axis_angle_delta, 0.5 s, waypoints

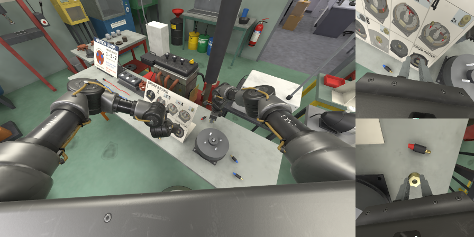R 625 -290 54, 0 0 -100, 88 -47 0, 26. L 514 6 186, 60 -23 -76, -36 -93 0, 22. Base. Camera 124 -4 784, 59 -3 -81, -5 -100 0

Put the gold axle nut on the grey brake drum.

right position: -5.9 1.3 9.0; rotation: 0.80 0.52 -0.30 0.2; gripper: 1.4
left position: -0.1 0.0 -0.1; rotation: -0.01 0.69 -0.72 0.5
base: 0.0 0.0 0.0
